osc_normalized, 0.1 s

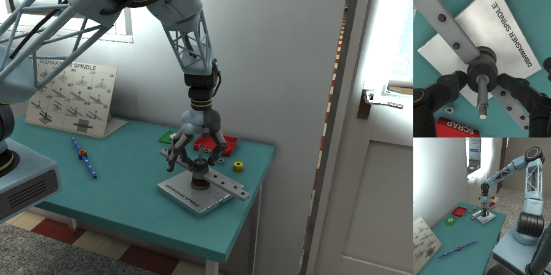R 568 -232 115, 0 0 -100, -66 75 0, 42, tips 0 -33 175, 30 94 176, 0 32 178, -30 96 176. Camera -197 -794 669, 73 52 -45, 58 -81 1

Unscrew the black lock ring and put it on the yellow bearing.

[0.000, 0.000, 0.000, 0.000, 0.000, -0.262, 0.45, 0.000, 0.000, 0.000, 0.000, 0.008, -0.007, 0.000, 0.009, -0.004, 0.000, 0.015, -0.007]
